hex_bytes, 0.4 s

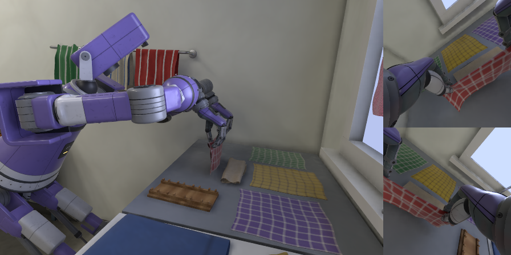R 102 248 893, 0 100 -1, 96 0 -26, 0, tips 15 37 125, 22 50 126, 5 50 126, -13 47 122. L 152 250 1071, 0 100 0, -96 0 27, 0, tips 16 -38 125, 21 -51 126, 3 -46 125, -12 -47 122. Base. Camera 1157, 1 21 98, 100 -6 0

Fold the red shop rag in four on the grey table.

7FC80D7FF800800800FFF8008008008008008008008008008008008008027F17FB800800800FFF800800800800800800800800800800800800800800800
